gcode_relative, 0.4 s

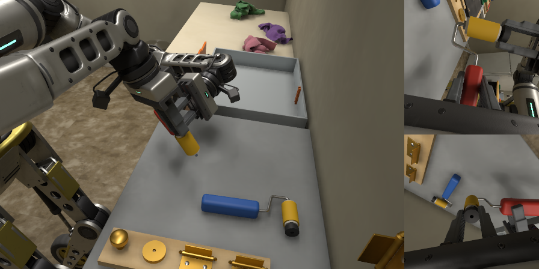R 465 -17 1028, 47 13 -87, -72 63 -30, 25. L 435 64 972, -40 -85 -33, -47 -12 87, 28. Base. Camera 587 -510 1395, -11 79 -60, 98 19 7

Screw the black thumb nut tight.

T1 G91 G1 X-0.1 Y0.0 Z0.0 A18.4 B12.3 C-39.0 S19.4
T2 G91 G1 X0.0 Y0.0 Z0.0 A0.0 B0.0 C0.0 S0.3
